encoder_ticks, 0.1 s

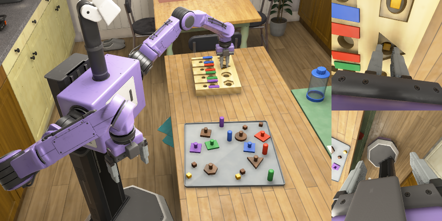R joints 160 70 55 112 0 -145 123, 375 -330 340, 0 0 -100, -41 -91 0, 94. L joints 144 50 -50 66 21 -65 -112, 300 749 58, 0 0 -100, 89 46 0, 21. Torso joints 710. Base. Camera 824 -863 1082, -39 68 -62, 89 45 -8
3865,2847,2672,3323,2045,395,3447,94,3692,2614,1483,2804,2282,1306,775,21,710,0,0,2048

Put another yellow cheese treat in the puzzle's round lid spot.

3865,2848,2672,3323,2045,395,3447,94,3707,2595,1473,2825,2284,1305,779,31,710,0,0,2048
